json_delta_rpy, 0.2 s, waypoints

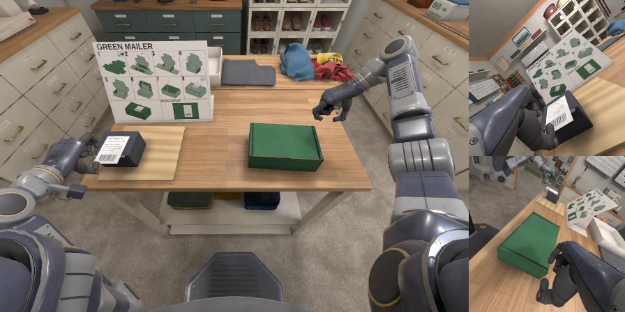R 557 -316 120, -17 2 -98, 10 99 0, 19, tips 17 23 106, 17 71 107, 6 44 74, -10 40 66, -21 39 60. L 418 408 115, 54 1 -84, -84 -1 -54, 23, tips 17 -20 106, 17 -73 107, 6 -44 74, -10 -40 66, -21 -39 59. Base. Head 0 54. Camera 106 0 543, 58 0 -81, 0 -100 0

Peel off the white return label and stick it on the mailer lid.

{"right": {"position": {"x": 0.1, "y": -0.2, "z": -0.1}, "thumb": {"thumb_x": 0.0, "thumb_y": 0.5, "thumb_z": -0.3}, "index": {"index_x": 0.0, "index_y": 0.1, "index_z": 0.0}, "middle": {"middle_x": 0.0, "middle_y": 0.4, "middle_z": -0.4}, "little": {"little_x": 0.2, "little_y": 0.0, "little_z": 0.1}}, "left": {"position": {"x": 1.1, "y": -2.6, "z": -15.5}, "rotation": {"roll": -0.1, "pitch": 0.1, "yaw": -0.1}, "thumb": {"thumb_x": -0.1, "thumb_y": 0.2, "thumb_z": 0.0}, "index": {"index_x": 0.0, "index_y": -0.1, "index_z": 0.1}, "middle": {"middle_x": 0.0, "middle_y": 0.0, "middle_z": 0.1}, "ring": {"ring_x": 0.0, "ring_y": -0.1, "ring_z": -0.3}, "little": {"little_x": 0.1, "little_y": 0.2, "little_z": 0.3}}, "base": {"forward": 0.1, "left": -0.1, "turn_left": 0.0}, "head": {"pan": -0.1, "tilt": -0.1}}
